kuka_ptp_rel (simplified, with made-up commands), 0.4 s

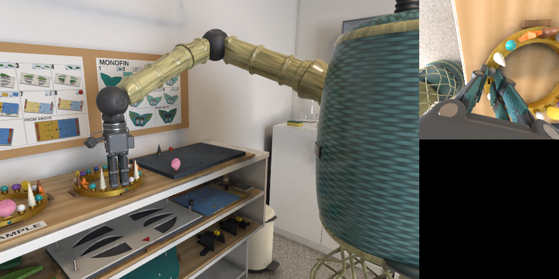R joints 114 24 56 99 110 65 24, 746 -25 876, 0 0 -100, 64 -77 0, 16. Torso joints 566. Base. Camera 332 661 1162, 19 -96 -21, -98 -20 0

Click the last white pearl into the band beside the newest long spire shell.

PTP_REL {A1 -0.72, A2 -0.20, A3 -0.42, A4 -0.15, A5 -0.57, A6 -0.70, A7 0.14}
GRIP(0.4)
